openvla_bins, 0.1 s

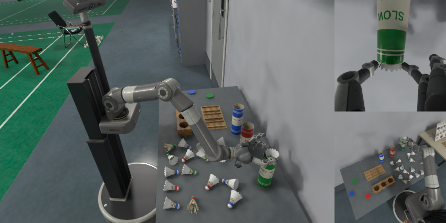R 516 212 1131, 100 1 3, -2 -59 81, 61, tips 0 -44 176, 30 107 170, 0 40 178, -30 105 171. Base. Camera 1133, -9 -80 -59

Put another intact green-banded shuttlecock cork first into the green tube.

128 128 128 128 128 128 110 128 127 128 128 128 128 128 129 128 128 128 128 128 128 128
